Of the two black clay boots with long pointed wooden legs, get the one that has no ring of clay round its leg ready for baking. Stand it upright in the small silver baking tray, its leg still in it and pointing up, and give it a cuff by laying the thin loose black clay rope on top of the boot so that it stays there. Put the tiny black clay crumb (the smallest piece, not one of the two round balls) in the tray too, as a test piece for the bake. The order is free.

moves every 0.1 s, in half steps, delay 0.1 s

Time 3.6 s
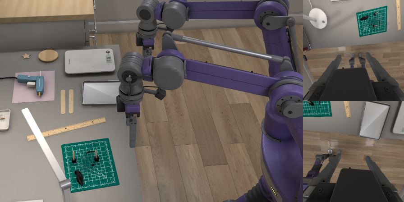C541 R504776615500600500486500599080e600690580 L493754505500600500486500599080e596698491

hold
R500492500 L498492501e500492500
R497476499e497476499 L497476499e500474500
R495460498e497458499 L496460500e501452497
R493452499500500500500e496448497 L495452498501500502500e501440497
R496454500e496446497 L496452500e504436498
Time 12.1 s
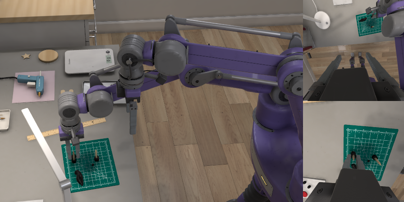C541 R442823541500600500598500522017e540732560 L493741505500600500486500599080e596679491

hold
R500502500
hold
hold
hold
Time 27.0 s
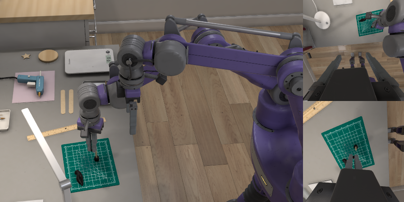C541 R459811542500600500598500479006e551709560 L493741504500600500486500599080e596679491

R504500588
R504502597
R503504600
R503506600
R503508600
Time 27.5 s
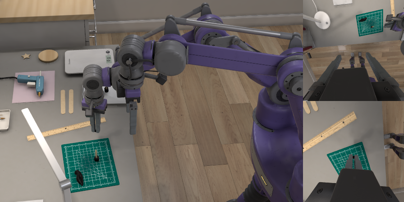C541 R460812567500600500598500479006e552705570 L493741505500600500486500599080e596679491

R505510599
R505510599
R503508600
R503510600
R503510600
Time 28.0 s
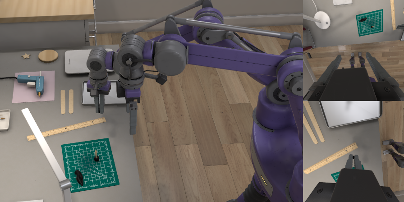C541 R461814595500600500598500480006e552706581 L493741505500600500486500599080e596679491

R503510600
R505510599
R503510596
R502514585
R503524569
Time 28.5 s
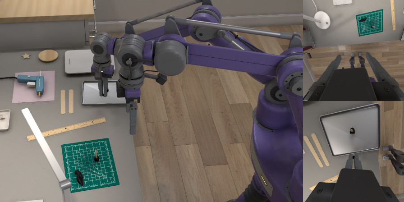C541 R462817622500600500598500479006e551711593 L493741505500600500486500599080e596679491

R502540542
R501552515
R501542502
R500524500
R500510500
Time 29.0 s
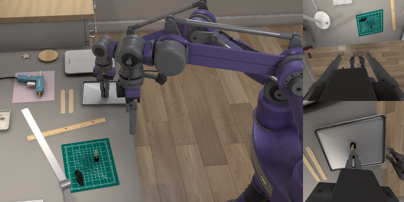C541 R463828630500600500598500479006e548718599 L493741505500600500486500599080e596679491

hold
hold
R499500498500500500512
hold
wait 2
R500498500
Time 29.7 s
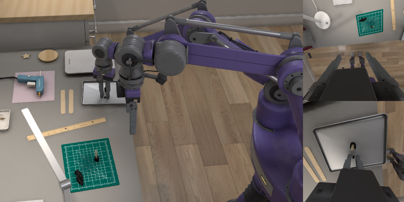C541 R463828630500600500598500479018e548719599 L493741505500600500486500599080e596679491

R500482500
R500460500
R501434493
R500416487500500500540
R500412482500500500540
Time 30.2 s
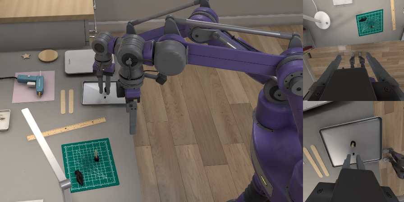C541 R463820629500600500598500479018e550714597 L493741505500600500486500599080e596679491

R500418482500500500540
R499438485500500500540
R499460489500500500540
R500480496500500500540
R500494500500500500540
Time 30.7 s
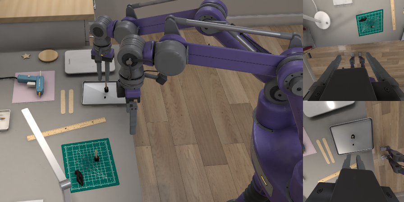C541 R463800625500600500598500480022e555705594 L493741505500600500486500599080e596679491

R498500501500500500540
R498502501500500500529
hold
hold
hold
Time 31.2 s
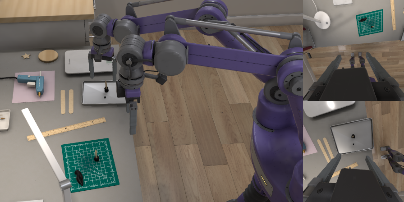C541 R462800625500600500598500480080e555705594 L493741505500600500486500599080e596679491

hold
hold
hold
hold
hold
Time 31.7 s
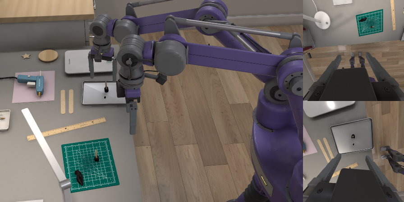C541 R462800625500600500598500480080e555705594 L493741505500600500486500599080e596679491

hold
hold
hold
hold
hold
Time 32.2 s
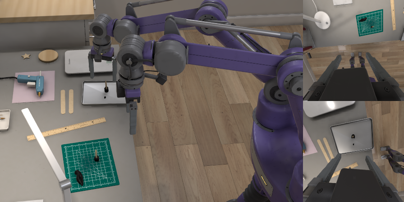C541 R462800625500600500598500480080e555705594 L493741505500600500486500599080e596679491

done
